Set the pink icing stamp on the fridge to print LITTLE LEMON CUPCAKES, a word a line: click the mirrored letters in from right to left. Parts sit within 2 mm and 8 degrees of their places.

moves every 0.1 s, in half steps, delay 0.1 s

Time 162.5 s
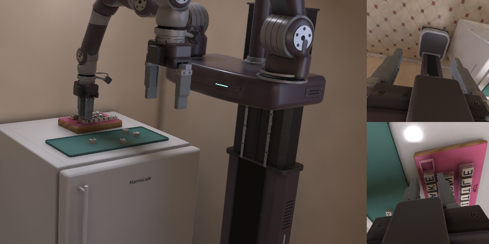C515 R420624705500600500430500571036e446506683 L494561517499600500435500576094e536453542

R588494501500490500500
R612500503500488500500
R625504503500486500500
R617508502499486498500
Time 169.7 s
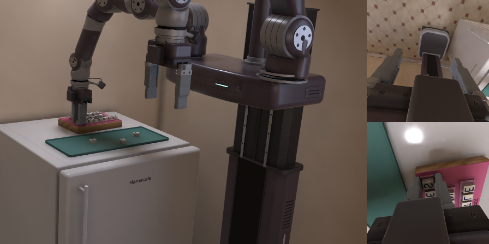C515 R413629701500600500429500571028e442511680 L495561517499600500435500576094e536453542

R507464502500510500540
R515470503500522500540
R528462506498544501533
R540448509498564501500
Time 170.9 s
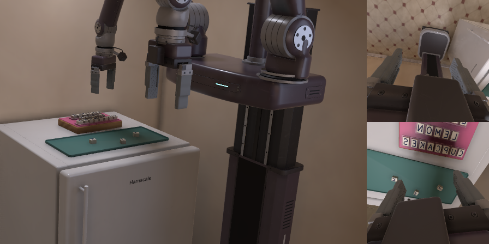C515 R435595707500600501552500585093e460478681 L495561517499600500435500576094e536453542

R510488500499514498500
hold
hold
hold
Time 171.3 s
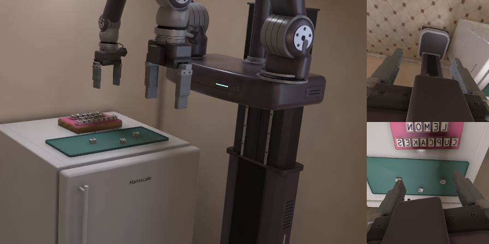C515 R436594707500600500558500582093e461477681 L495561517499600500435500576094e536453542

hold
R503498500
hold
hold
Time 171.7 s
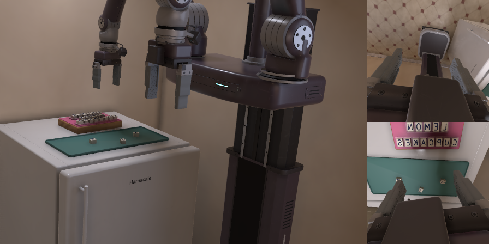C515 R436594707500600500557500582093e461477681 L495561517499600500435500576094e536453542

hold
hold
hold
hold
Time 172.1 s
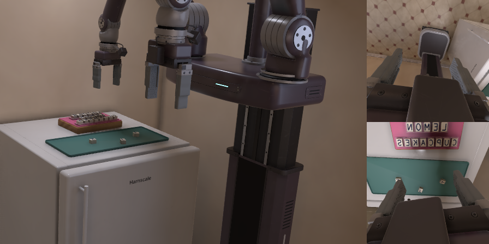C515 R436594707500600500557500582093e461477681 L495561517499600500435500576094e536453542

done
